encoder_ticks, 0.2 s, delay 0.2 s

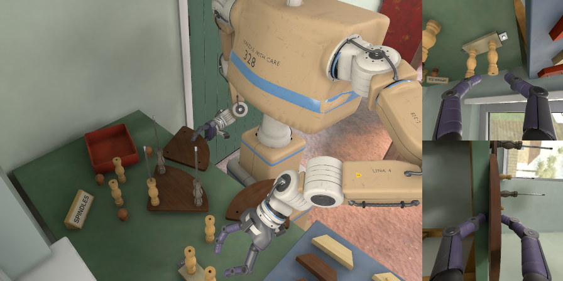R joints -18 19 -63 60 69 45 45, 238 -192 6, 93 36 8, -8 -3 100, 25, tips 0 -21 145, 0 20 146. L joints 70 66 -86 116 -42 -34 20, 471 324 143, 63 -14 -77, 22 98 0, 42, tips 0 30 146, 0 -29 147. Torso joints 513. Base. Camera 687 590 802, -42 -62 -66, -83 56 0
1839,2269,1335,2730,2831,2562,2565,25,0,-21,145,0,20,146,2848,2794,1072,3372,1570,1660,2277,42,0,30,146,0,-29,147,513,0,0,2048

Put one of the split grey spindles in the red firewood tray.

1822,2280,1331,2744,2838,2560,2562,38,0,-30,146,0,29,146,2848,2794,1072,3373,1570,1659,2277,42,0,30,146,0,-28,147,513,0,0,2048
